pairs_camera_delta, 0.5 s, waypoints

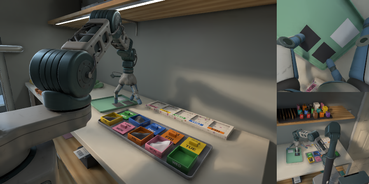R -66 41 881, -5 96 29, 81 -13 57, 84, tips 0 -76 158, 125 0 137, 0 27 157, -126 0 136. Base. Camera 1102, 5 -96 -28

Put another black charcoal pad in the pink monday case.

position x=-28 y=-23 z=-41 rotation rx=-1.7 ry=+28.5 rz=+8.6 grip=-21 thumb thumb_x=+0 thumb_y=+22 thumb_z=+0 index index_x=-1 index_y=+0 index_z=+1 middle middle_x=+0 middle_y=+0 middle_z=+0 ring ring_x=+2 ring_y=+0 ring_z=+2 | base forward=+0 left=+0 turn_left=+0.0
